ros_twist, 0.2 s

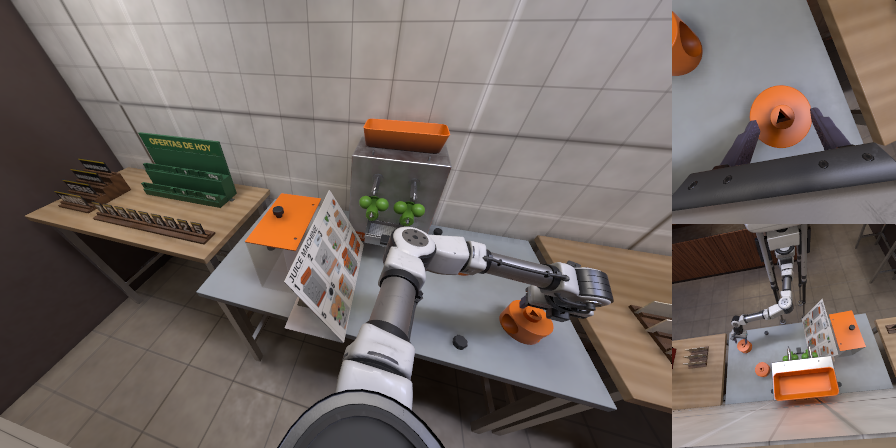R 709 -463 122, 35 -25 -90, -20 -96 19, 71. Base. Camera 252 21 717, 74 19 -65, 24 -97 0

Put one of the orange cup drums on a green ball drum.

twist: {linear: {x: 0.008, y: -0.010, z: -0.022}, angular: {x: 0.28, y: 0.43, z: 0.00}}
gripper: {position: 0.071}
cmd_vel: {linear: {x: 0.000, y: 0.000}, angular: {z: 0.00}}
